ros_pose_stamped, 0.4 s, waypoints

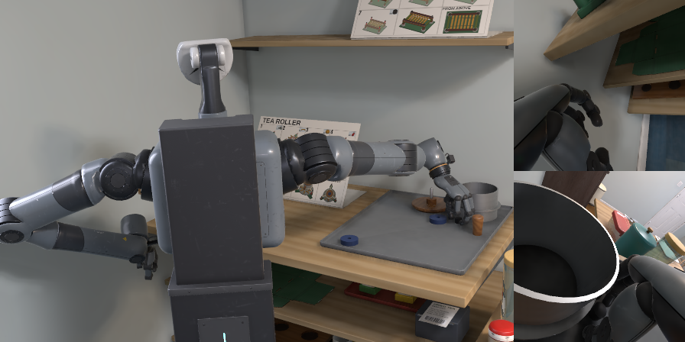R 460 -691 821, 0 0 -100, -87 -49 0, 35, tips 16 21 123, 26 72 124, 6 73 124, -13 40 66. L 401 258 723, 0 0 -100, -100 -9 0, 16, tips 18 -24 107, 26 -69 109, 6 -44 75, -13 -40 67. Base. Camera -1278 -102 1530, 96 1 -29, -1 -100 -7
right_pose: {position: {x: 0.4600, y: -0.6912, z: 0.8211}, orientation: {x: 0.862, y: -0.506, z: -0.001, w: 0.000}}
right_gripper: {position: 0.0350}
right_thumb: {thumb_x: 0.0158, thumb_y: 0.0211, thumb_z: 0.1233}
right_index: {index_x: 0.0259, index_y: 0.0724, index_z: 0.1245}
right_middle: {middle_x: 0.0056, middle_y: 0.0727, middle_z: 0.1245}
right_ring: {ring_x: -0.0131, ring_y: 0.0400, ring_z: 0.0664}
left_pose: {position: {x: 0.4007, y: 0.2584, z: 0.7226}, orientation: {x: 0.738, y: -0.675, z: 0.001, w: 0.001}}
left_gripper: {position: 0.0159}
left_thumb: {thumb_x: 0.0175, thumb_y: -0.0240, thumb_z: 0.1074}
left_index: {index_x: 0.0260, index_y: -0.0688, index_z: 0.1090}
left_middle: {middle_x: 0.0056, middle_y: -0.0439, middle_z: 0.0749}
left_ring: {ring_x: -0.0131, ring_y: -0.0404, ring_z: 0.0666}
base: {forward: 0.0000, left: 0.0000, turn_left: 0.000}

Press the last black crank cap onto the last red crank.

right_pose: {position: {x: 0.4593, y: -0.6906, z: 0.8228}, orientation: {x: 0.863, y: -0.506, z: -0.002, w: 0.000}}
right_gripper: {position: 0.0323}
right_thumb: {thumb_x: 0.0169, thumb_y: 0.0232, thumb_z: 0.1232}
right_index: {index_x: 0.0259, index_y: 0.0704, index_z: 0.1245}
right_middle: {middle_x: 0.0056, middle_y: 0.0697, middle_z: 0.1245}
right_ring: {ring_x: -0.0132, ring_y: 0.0400, ring_z: 0.0665}
left_pose: {position: {x: 0.4007, y: 0.2581, z: 0.7226}, orientation: {x: 0.738, y: -0.675, z: 0.001, w: 0.001}}
left_gripper: {position: 0.0161}
left_thumb: {thumb_x: 0.0176, thumb_y: -0.0238, thumb_z: 0.1074}
left_index: {index_x: 0.0263, index_y: -0.0681, index_z: 0.1090}
left_middle: {middle_x: 0.0056, middle_y: -0.0440, middle_z: 0.0742}
left_ring: {ring_x: -0.0131, ring_y: -0.0404, ring_z: 0.0667}
